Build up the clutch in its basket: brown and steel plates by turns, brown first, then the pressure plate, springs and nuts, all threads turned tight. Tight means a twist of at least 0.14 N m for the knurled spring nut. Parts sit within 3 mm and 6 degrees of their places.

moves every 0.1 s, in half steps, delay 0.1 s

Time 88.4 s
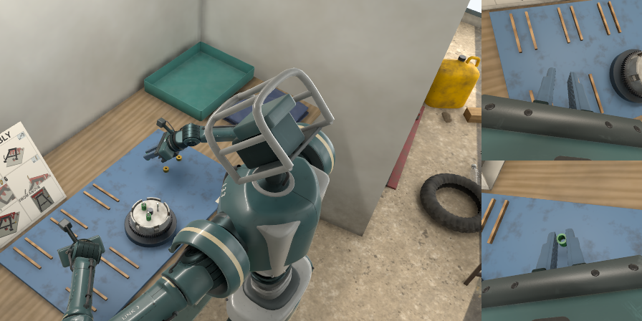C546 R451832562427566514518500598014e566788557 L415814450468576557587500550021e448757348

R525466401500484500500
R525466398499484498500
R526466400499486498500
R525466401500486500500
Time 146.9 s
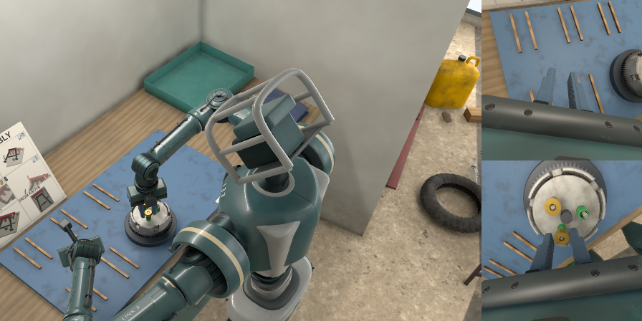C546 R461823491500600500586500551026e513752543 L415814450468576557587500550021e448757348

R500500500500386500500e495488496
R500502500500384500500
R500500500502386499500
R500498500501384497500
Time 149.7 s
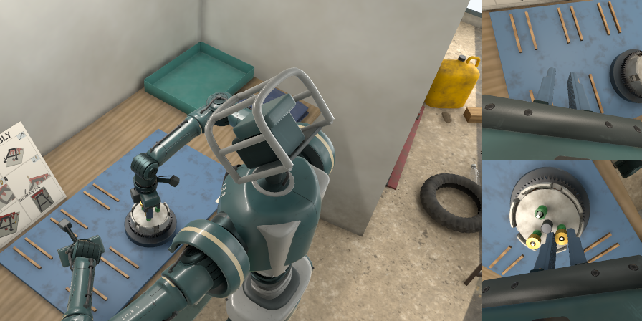C546 R461823491500600501534501406018e513755543 L415814450468576557587500550021e448757348

R502500499501616502500
R502500499501614502500
R502500499501614502500
R502500499501616502500e503510501
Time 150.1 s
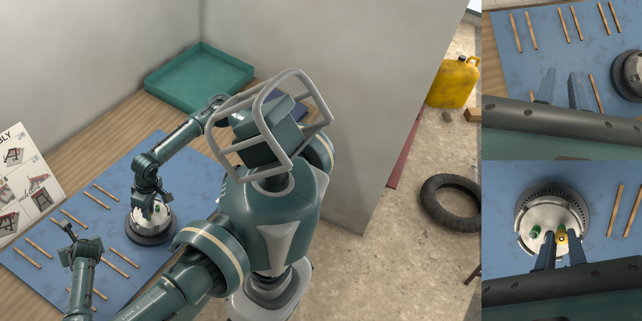C546 R461823491500600501453501412018e513756543 L415814450468576557587500550021e448757348

R502500499500616500500
R502500499500616500500
R502500499500614500500e502510499
R502502499501616502500
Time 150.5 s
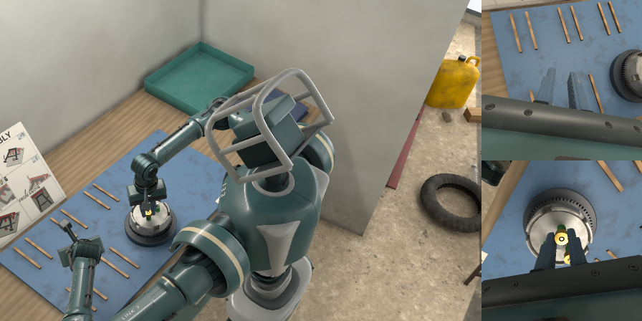C546 R461823491500600501403501476018e514759543 L415814450468576557587500550021e448757348

R502502499501608502500
R502502499501568502500
R502500499500526500500
hold
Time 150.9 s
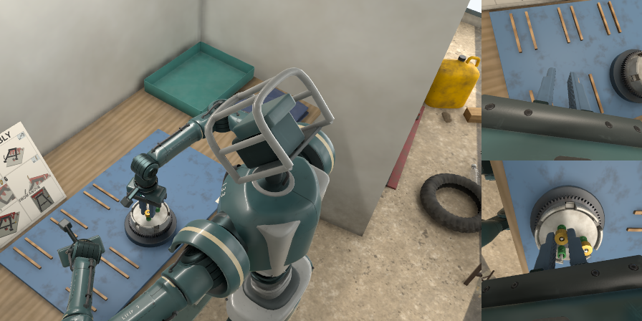C546 R461823491500600501407500536018e514761543 L415814450468576557587500550021e448757348

hold
R502500499500492500510
R502500499500478500508
R500500500500442500500e498490501
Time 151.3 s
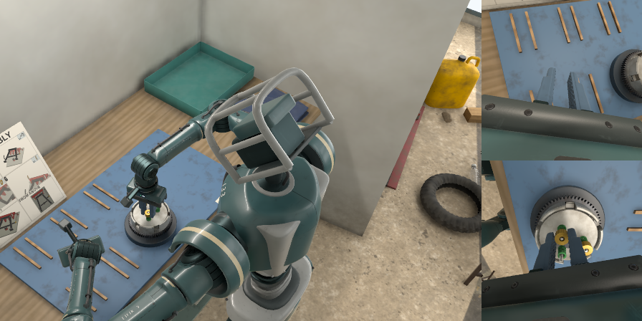C546 R461823491500600501406500533024e514761543 L415814450468576557587500550021e448757348

R498500501500406500500
R498500501499388498500
R500500500499384498500e496482501
R500500500499384498500
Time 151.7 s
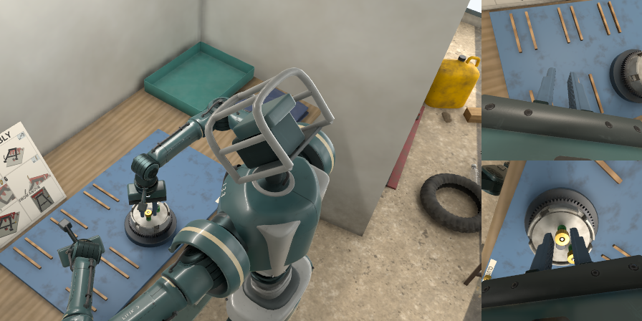C546 R461824491500600501405501468026e514760543 L415814450468576557587500550021e448757348

R500500500500386500500
R500500500500386500500
R500500500499384498500e497486499
R500500500499384498500
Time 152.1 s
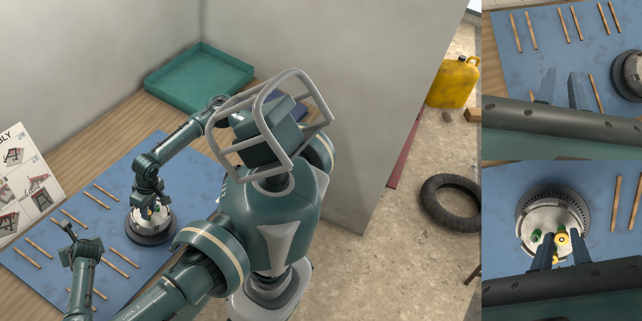C546 R461824491500600501460501408026e514757544 L415814450468576557587500550021e448757348

R500500500500384500500
R500500500500386500500
R498498501502386499500e496488498
R498500501502384499500
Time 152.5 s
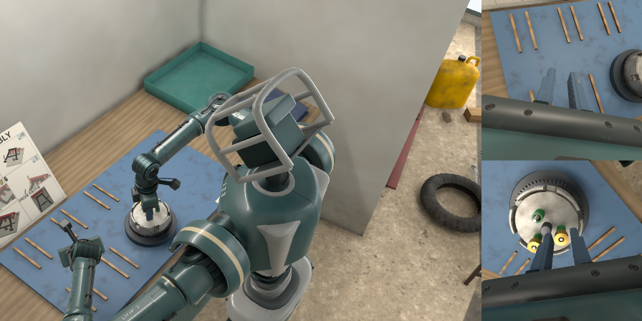C546 R461824491500600501541501409026e513755544 L415814450468576557587500550021e448757348

R500500500499384498500e497486499
R500500500499384498500
R500498500500386500500
R502500499500386500500
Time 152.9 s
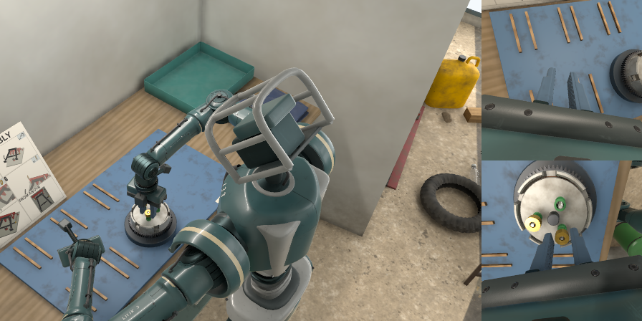C546 R461823491500600501592500460026e513752543 L415814450468576557587500550021e448757348

R500500500500384500500e496488498
R500500500502384499500
R500500500500384500500
R500500500499384498500
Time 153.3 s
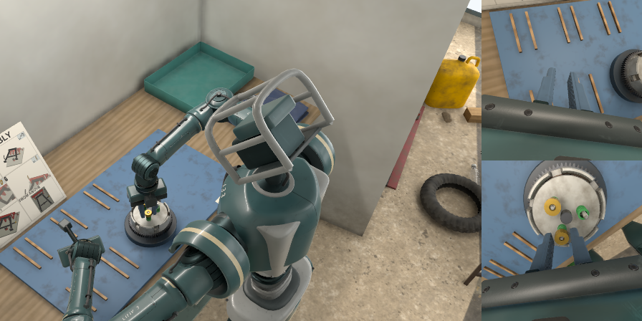C546 R461823491500600501586500550026e512751543 L415814450468576557587500550021e448757348

R500500500499386498500e500494500
R500500500500386500500
R500500500500384500500
R500502500502384499500e499496498
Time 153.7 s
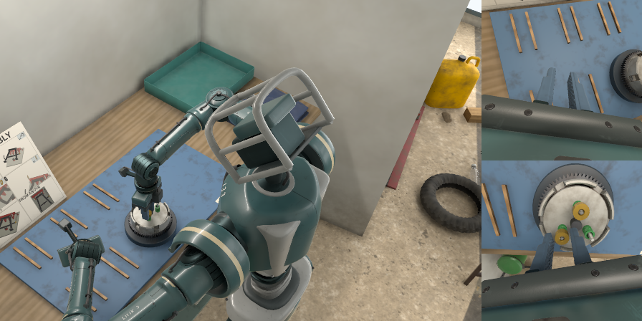C546 R461823491500600500521500598026e512750543 L415814450468576557587500550021e448757348

R500500500502392499500
R500500500500432500500
hold
R500500500500496500500
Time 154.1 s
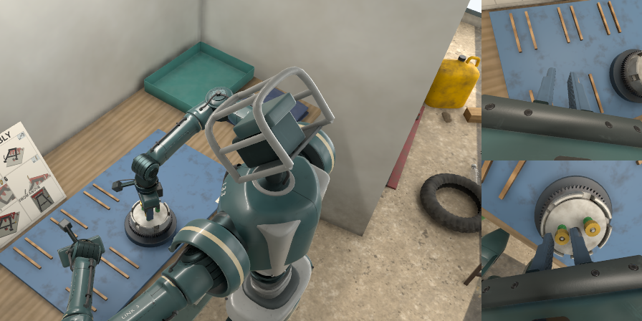C546 R461824491500600501460499592026e512750543 L415814450468576557587500550021e448756348

hold
R500500500500502500483
R500500500500508500500
R500500500500522500500
R499500498500556500500e500498500
